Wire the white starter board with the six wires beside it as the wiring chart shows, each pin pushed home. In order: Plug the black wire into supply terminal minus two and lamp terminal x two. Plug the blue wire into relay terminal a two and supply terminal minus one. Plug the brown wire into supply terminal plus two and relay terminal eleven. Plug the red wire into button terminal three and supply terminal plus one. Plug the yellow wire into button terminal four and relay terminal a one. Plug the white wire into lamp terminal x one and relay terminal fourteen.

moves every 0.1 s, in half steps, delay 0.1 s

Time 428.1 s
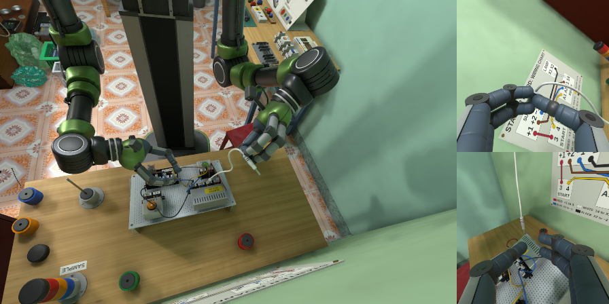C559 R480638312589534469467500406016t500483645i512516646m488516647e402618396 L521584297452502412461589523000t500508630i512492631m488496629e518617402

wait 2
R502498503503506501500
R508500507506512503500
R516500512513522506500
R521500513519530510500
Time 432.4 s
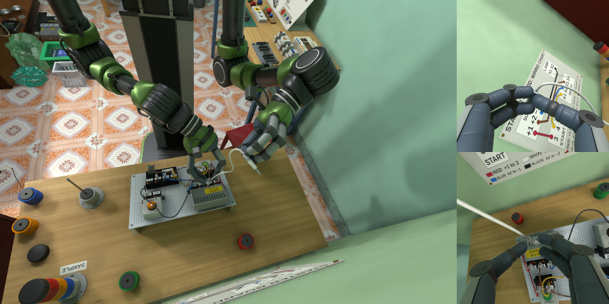C559 R505641312526579444403520484016t500483645i512516646m488516647e410618396 L521584297452502412461589523000t500508630i512492631m488496629e518617402

hold
hold
hold
hold
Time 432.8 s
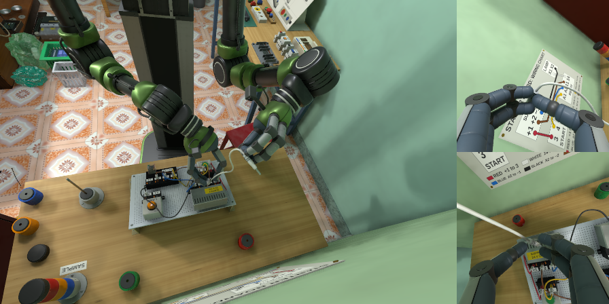C559 R505641311527578443404522485016t500483645i512516646m488516647e409618397 L521584297452502412461589523000t500508630i512492631m488496629e518617402

Rt500505500i500495500m500494500
hold
Rm500494500
Rt500505500i500495500m500494499
Rt500505500i500495500m500494499
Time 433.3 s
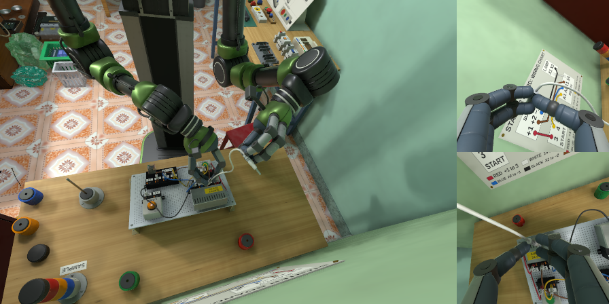C559 R505641311527578443404522485007t500488645i512512646m488511647e409618397 L521584297452502412461589523000t500508630i512492631m488496629e518617402

Rt500505500i500495500m500494500
Rt500501500i500499500m500499500
Rt500506497i500494497m500496498
Rt500513493i500489494m500492495
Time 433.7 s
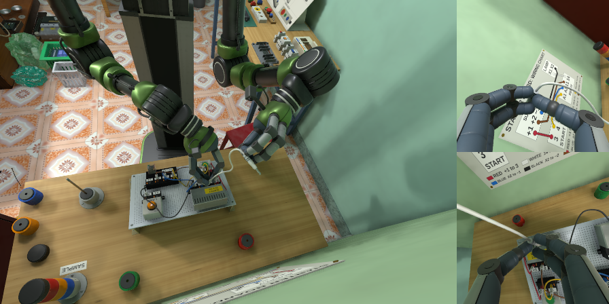C559 R505641311527578443404522485000t500491646i512510647m488506647e409618397 L521584297452502412461589523000t500508630i512492631m488496629e518617402

Rt500517490i500485492m500488493
Rt500515492i500485493m500491495
Ri500483493m500492496
hold
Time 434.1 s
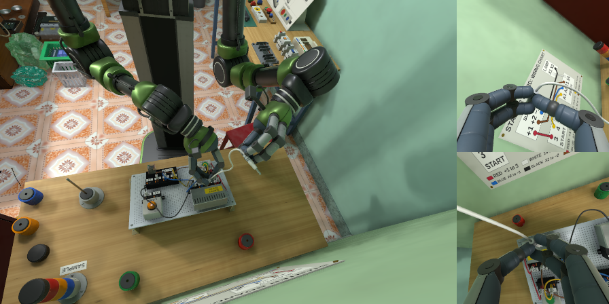C559 R505641311527578443404522485000t500495643i512510646m488501643e409618397 L521584297452502412461589523000t500508630i512492631m488496629e518617402

Rt500513494i500483492
hold
hold
hold
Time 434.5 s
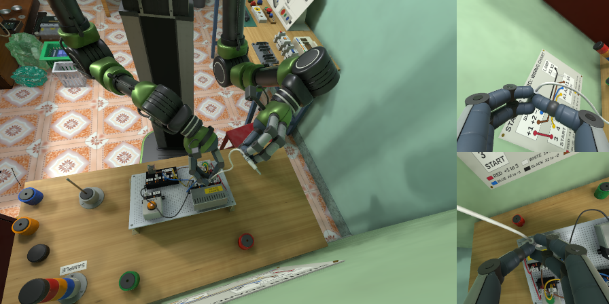C559 R505641311527578443404522485000t500494643i512510647m488501643e409618397 L521584297452502412461589523000t500508630i512492631m488496629e518617402

hold
R487492501505500497500 L491506501504500502500
R470482501510502494500 L480514498507500505500
R443464501520504486500 L464530493514500513500
R418448499526504480500 L449542488521500516500
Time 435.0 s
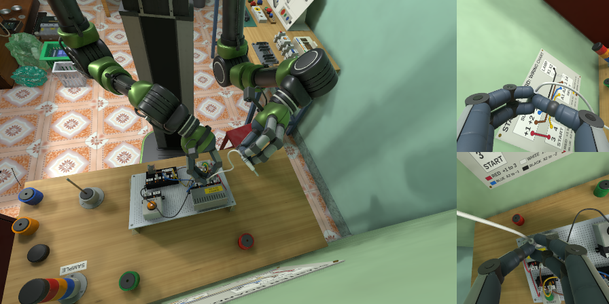C559 R503639311528579445404524486000t500494643i512510647m488501643e409618397 L519586297452503412460588526000t500508630i512492631m488496629e518617402

R402436499532504475500 L436556486528500521500
R394428501535504473500 L426564485532500523500
R398426499538504471500 L422570485535502524500
R403426496538504471500t500512494i500482491 L422572485536502525500
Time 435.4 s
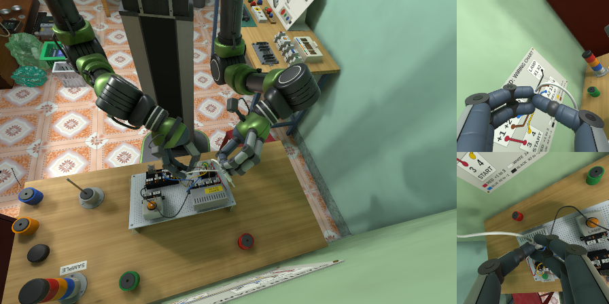C559 R488629312539583459408540494000t500494643i512510647m488501643e404618400 L509595294451511414450578538000t500508630i512492631m488496629e515618404

R412426491537504469500 L422570485536502525500
R423426487537504469500 L422570485536500525500
R433426481537502469500 L421568488536500525500
R445428477536502467500 L421568488536500525500t500496497i500505498
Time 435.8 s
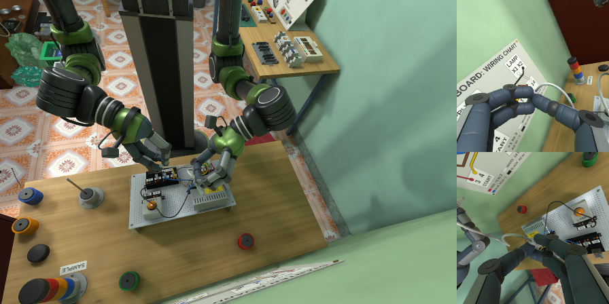C559 R474617310553581476417556507000t500494644i512510647m488501643e402618399 L496607292448522417440560553000t500508630i512492631m488496629e513618405

R458426471536500467500 L422568490535500524500
R469426467536500467500 L421568491535500524500
R481424463535498468500 L421566491536500523500
R491424461535498468500 L422564490536500523500
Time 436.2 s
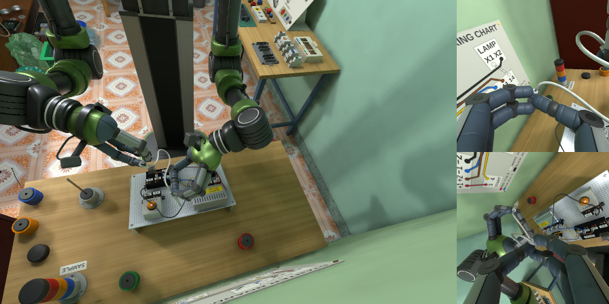C559 R467605306568573492429568520000t500494644i512510647m488501643e403617390 L483619290445531422433539563000t500507629i512492632m488496629e512618404

R499428459533498469500 L428558491534500522500
R505432460531498470500 L434552494530500520500
R506442466526498473500 L447544496525500515500
R507452473522498478500 L458534499519500512500
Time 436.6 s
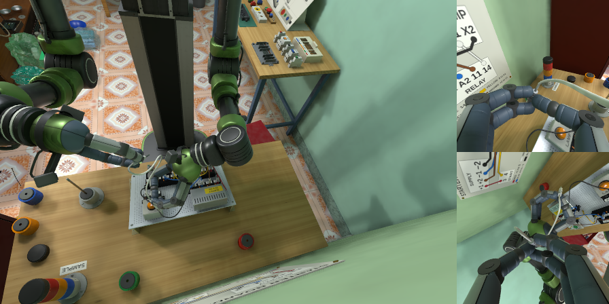C559 R467593299580560506441574532000t500494644i512510647m488501643e403615378 L471629288441538429430518569000t500507629i512492632m488496629e511618401

R505466481516500484500 L468524500514500508500
R504476486510500489500 L478516501510500506500
Rt500512495i500481491
R502492499
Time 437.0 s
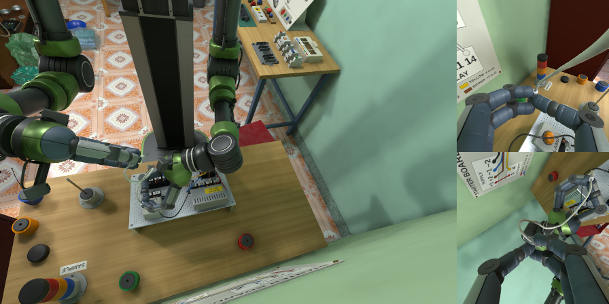C559 R468588296585552512448576539000t500494644i512510647m488501643e404613372 L466633288439541432429509570000t500507629i512492632m488496629e510617400

L499500503
R501498502500500500500
hold
hold
Lt500498499i500503498
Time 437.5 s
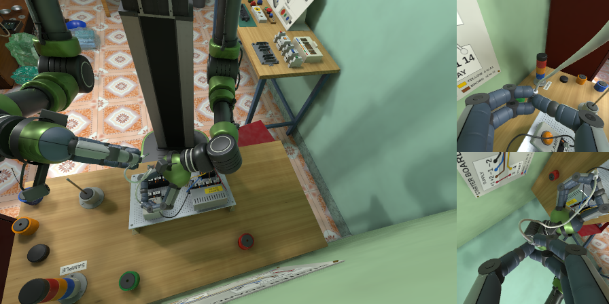C559 R468587295585551512448576539000t500494644i512509646m488500643e404613372 L466634288439541433429509570000t500507629i512492632m488496629e510617399

Lt500499500i500501500
Lt500502500i500498500m500498500
Lt500503500i500497500m500497500
Lt500505500i500495500m500495500
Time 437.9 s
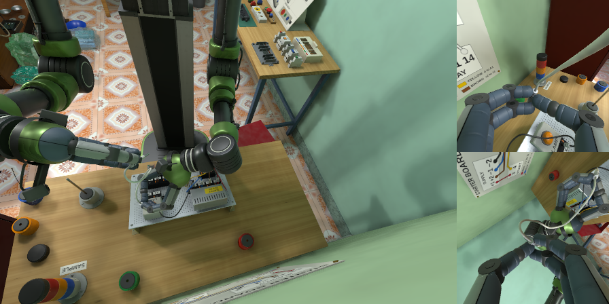C559 R468587295585551512448576539000t500494644i512509646m488500643e404613372 L466634288439541433429509570000t500508630i512491632m488496629e510617399

Lt500509500i500492499m500490501
Lt500516500i500485499m500482501
Ri500481490 Lt500522501i500479500m500478502
Lt500522507i500479506m500476508
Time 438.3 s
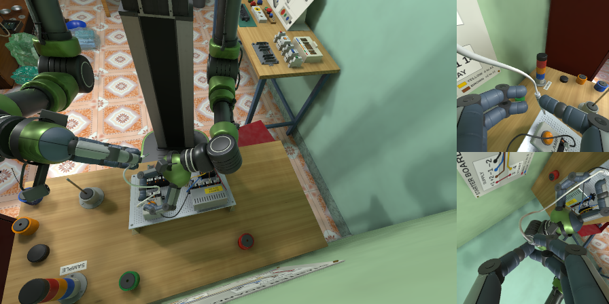C559 R468587295585551512448576539000t500494644i512509646m488500643e404613372 L466634288439541433429509570021t500520630i512480632m488483630e510617399

Lt500515507
Li500492505
hold
L504496507
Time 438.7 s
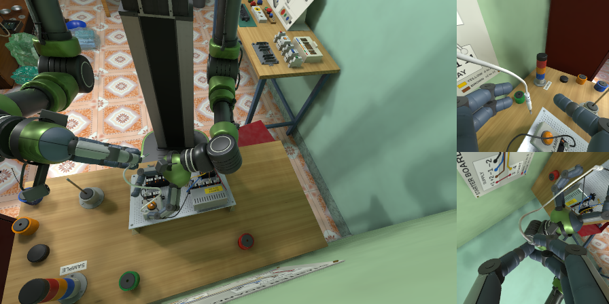C559 R468587295585551512448576539000t500494644i512509646m488500643e404613372 L466634288439541433429509570058t500538637i512463638m488463638e510617399

L511492515
L526488533499498503500
L545486553
L563492572500496507500
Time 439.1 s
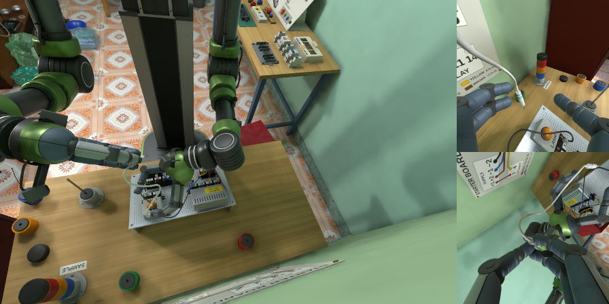C559 R468587295585551512448576539000t500494644i512509646m488500643e404613372 L468633291439541432428508569059t500539637i512462638m488463638e511618401

L577504585501494509500
L579518588500492512500
L574524584500492512500
L565526571500492512500
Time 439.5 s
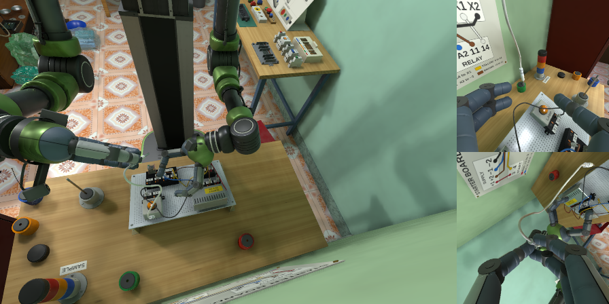C559 R468587295585551512448576539000t500494644i512509646m488500643e404613372 L481633304439538430426504567059t500539637i512462638m488463638e510619413

L555524558501494509500
L541518546500496507500
L529514534
L517508520501498502500
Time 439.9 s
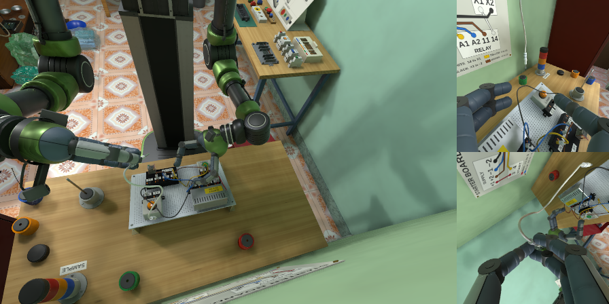C559 R468587295585551512448576539000t500494644i512509646m488500643e404613372 L490637313440535428424500564059t500539637i512462638m488463638e507618422

L509504511
L503500505
hold
Rt500512495i500480490
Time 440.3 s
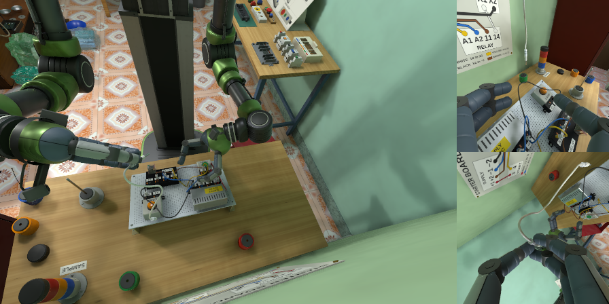C559 R468587295585551512448576539000t500494644i512509646m488500643e404613372 L491638315440535428423500564059t500539637i512462638m488463638e507618424

hold
hold
Lt500501501i500499501m500498501
Lt500508505i500493505m500492505
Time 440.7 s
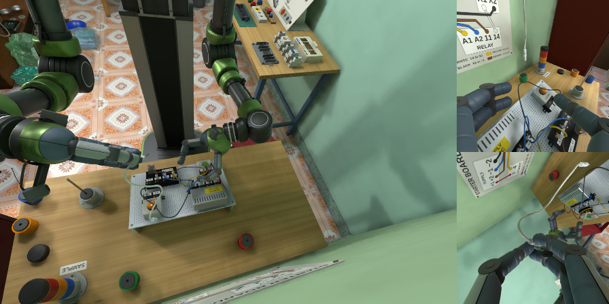C559 R468587295585551512448576539000t500493645i512509646m488500643e404613372 L491638315440535428423500564059t500539637i512462638m488463638e507618424

Lt500521509i500480509m500479509
Lt500527508i500473508m500472508
Lt500527504i500476504m500476504
Lm500486501
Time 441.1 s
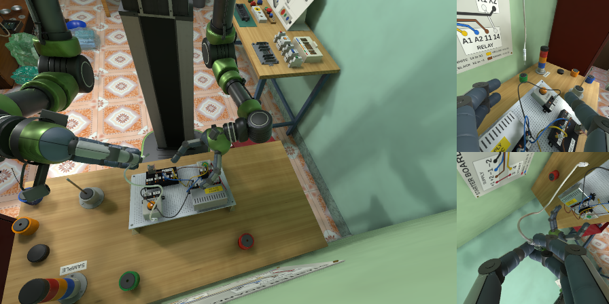C559 R468587295585551512448576539000t500493645i512509646m488500643e404613372 L491638315440535428423500564106t500562646i512439647m488439647e507618424

Lt500509499i500491499m500491499
hold
hold
L496498498504494502500t500494500i500507500m500507500
L492498493508488502500t500488500i500512500m500512500
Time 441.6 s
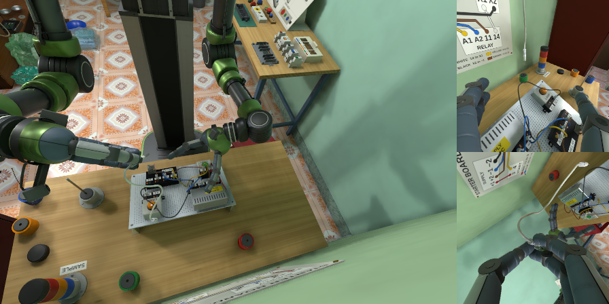C559 R468587295585551512448576539000t500493645i512509646m488500643e404613372 L491638315440535428423500564126t500575646i512426646m488426647e507618424

L482496485515478503500t500488500i500512500m500512500
L476494479523470503500t500489500i500511500m500511500
L473494474526464505500t500489500i500511500m500511500
L472494472527462507500t500489500i500511500m500511500
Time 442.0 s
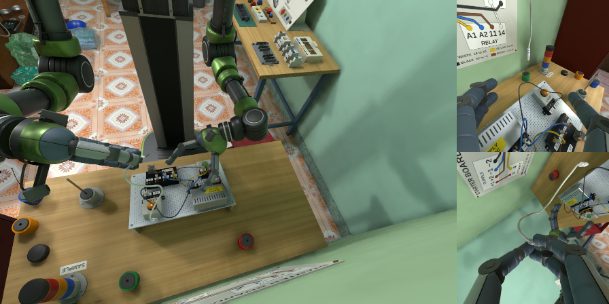C559 R468587295585551512448576539000t500493645i512509646m488500643e404613372 L489638312447540425417494556105t500562646i512440647m488440647e506618426

L471494470529462506500t500489500i500511500m500511500
L471492470529462506500t500489500i500511500m500511500
L471492470529462506500t500489500i500512500m500511500
L471492470527462507500t500489500i500512500m500512500
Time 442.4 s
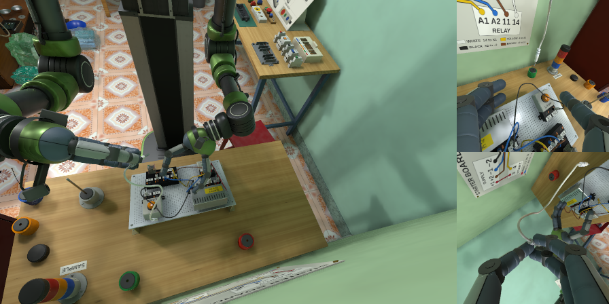C559 R468587295585551512448576539000t500493645i512509646m488500643e404613372 L485637307462551423408484535079t500549646i512453647m488453647e508618429

L471494470527462507500t500489500i500512500m500512500
L471494470529462506500t500488500i500512500m500512500
L470492469529462506500t500488500i500512500m500512500
L470490469529462506500t500487500i500512500m500512500
